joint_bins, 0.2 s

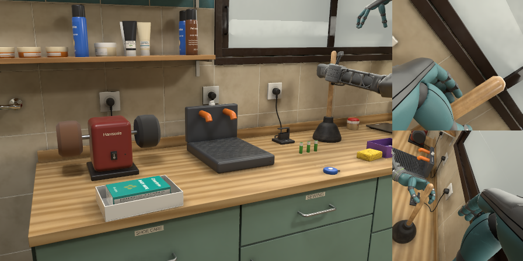R joints 19 130 22 132 126 -60 37, 360 -222 549, 0 0 -100, 98 22 0, 96, tips 15 -12 123, 21 106 124, 4 106 125, -13 107 122. L joints 51 28 -60 88 135 -34 12, 533 -87 351, -48 -88 -1, -88 48 1, 45, tips 15 -16 124, 21 -76 125, 4 -76 125, -12 -77 121. Torso joints 503. Base. Camera 650 1694 450, 30 -93 -23, -95 -30 -1

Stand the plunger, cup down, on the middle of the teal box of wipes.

128 128 128 128 128 128 128 255 128 128 128 128 128 128 128 128 128 128 128 128 128 128 128 128 128 128 128 99 128 126 128 128 131 128 128 131 128 128 131 128 128 128 128 128
